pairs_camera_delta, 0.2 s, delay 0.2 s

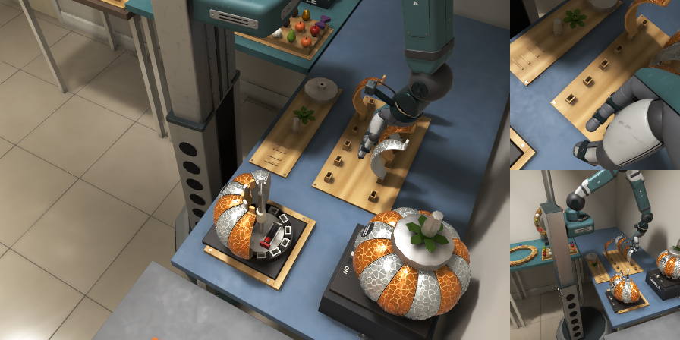R 239 -44 997, -43 80 42, 24 -36 90, 7, tips 15 31 125, 15 63 125, 7 44 74. Base. Camera 978, 0 -61 -79

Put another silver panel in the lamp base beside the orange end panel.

position x=+71 y=-30 z=+24 rotation rx=+15.9 ry=-25.5 rz=-36.8 grip=+1 thumb thumb_x=+0 thumb_y=+0 thumb_z=+0 index index_x=+0 index_y=+0 index_z=+0 middle middle_x=+0 middle_y=+0 middle_z=+0
